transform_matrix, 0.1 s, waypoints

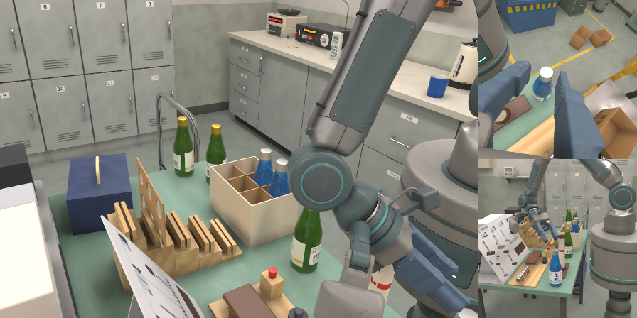R 385 117 235, -49 62 -61, 79 62 0, 42. Base. Camera 840 244 628, -53 -71 -46, -81 58 3
matrix: -0.380 0.785 -0.489 0.385 0.482 0.619 0.620 0.117 0.790 0.001 -0.614 0.235; gripper: 0.042
base: 0.000 0.000 0.000

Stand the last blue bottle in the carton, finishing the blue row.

matrix: -0.377 0.791 -0.482 0.385 0.483 0.612 0.626 0.117 0.790 0.004 -0.613 0.235
